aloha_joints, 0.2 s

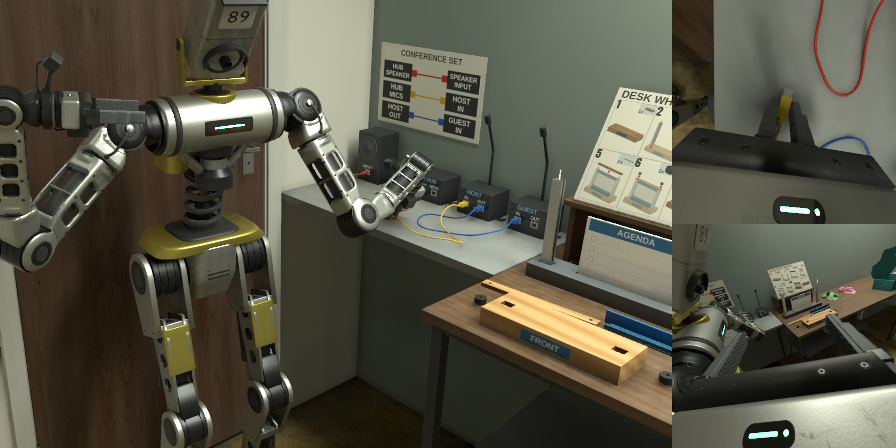R joints 20 47 49 124 -45 91 -15, 265 -276 454, 30 95 -7, 95 -30 4, 110. L joints 30 13 95 102 -63 -94 62, 7 586 17, -54 5 -84, 9 100 1, 17. Torso joints 461. Base. Camera 1496 -778 737, -74 58 -35, 61 80 3
[0.532, 0.220, 1.663, 1.785, -1.100, -1.633, 1.074, 0.15, 0.349, 0.829, 0.851, 2.159, -0.778, 1.581, -0.267, 1.00, 0.461, 0.000, 0.000, 0.000]

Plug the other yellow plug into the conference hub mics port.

[0.532, 0.223, 1.660, 1.778, -1.107, -1.638, 1.074, 0.15, 0.349, 0.829, 0.850, 2.159, -0.779, 1.581, -0.267, 1.00, 0.461, 0.000, 0.000, 0.000]
